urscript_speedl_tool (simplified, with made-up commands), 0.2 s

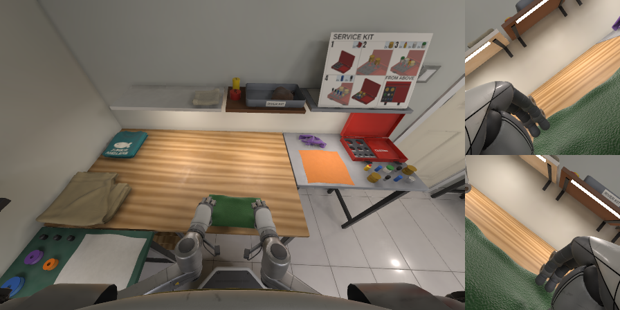R 105 702 269, -3 89 46, -5 -46 89, 44, tips 14 21 134, 25 81 135, 7 81 135, -11 82 132. L -97 703 283, 6 89 46, -11 46 -88, 45, tips 14 -20 134, 25 -81 135, 6 -81 135, -11 -82 131. Base. Head 0 48. Camera 737, 0 74 67, 100 0 0

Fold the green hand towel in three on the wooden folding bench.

right: speedl(in_tool([0.004, -0.035, -0.020, -0.03, 0.00, 0.00]), a=5)
right: rq_move(131)
right: set_thumb([-0.001, -0.010, -0.002])
right: set_index([0.000, 0.000, 0.000])
right: set_middle([0.000, 0.000, 0.000])
right: set_ring([0.000, 0.000, 0.000])
left: speedl(in_tool([0.001, 0.039, -0.023, 0.05, 0.00, 0.00]), a=5)
left: rq_move(132)
left: set_thumb([0.000, 0.000, 0.000])
left: set_index([0.000, 0.000, 0.000])
left: set_middle([0.000, 0.000, 0.000])
left: set_ring([0.000, 0.000, 0.000])
set_base([0.000, 0.000, 0.00])
set_head([0.00, 0.00])
